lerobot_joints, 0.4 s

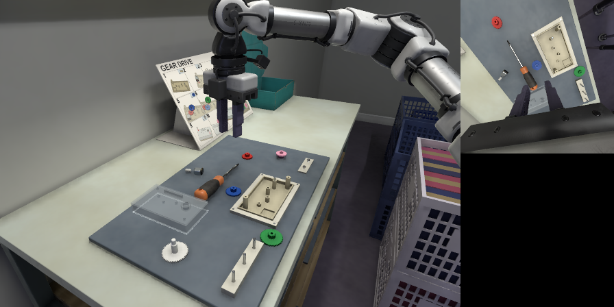R joints 58 112 -79 100 -65 97 -33, 713 -33 185, -2 0 -100, -98 20 2, 31. Torso joints 550. Camera 422 442 418, 46 -75 -47, -85 -52 0
{"j1.pos": 58.4, "j2.pos": 112.4, "j3.pos": -79.0, "j4.pos": 99.8, "j5.pos": -65.2, "j6.pos": 96.9, "j7.pos": -33.2, "grip.pos": 28, "t1.pos": 550.2}

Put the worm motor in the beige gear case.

{"j1.pos": 48.6, "j2.pos": 108.6, "j3.pos": -90.8, "j4.pos": 82.7, "j5.pos": -70.7, "j6.pos": 92.3, "j7.pos": -4.1, "grip.pos": 28, "t1.pos": 549.9}
